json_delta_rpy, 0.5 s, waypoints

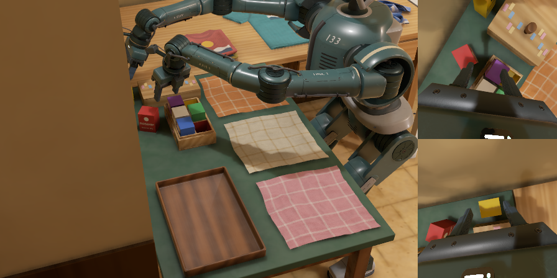R 702 -265 110, 47 0 -88, 2 -100 1, 69. L 594 -105 118, 16 -33 -93, -93 -38 -3, 60. Base. Camera 834 1271 1062, -20 -75 -63, -96 29 -3

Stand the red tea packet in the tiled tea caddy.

{"right": {"position": {"x": 0.0, "y": 0.0, "z": 0.1}}, "left": {"position": {"x": 53.7, "y": 7.8, "z": -6.4}, "rotation": {"roll": -5.3, "pitch": -1.2, "yaw": 34.4}}, "base": {"forward": -0.2, "left": 0.1, "turn_left": 0.0}}
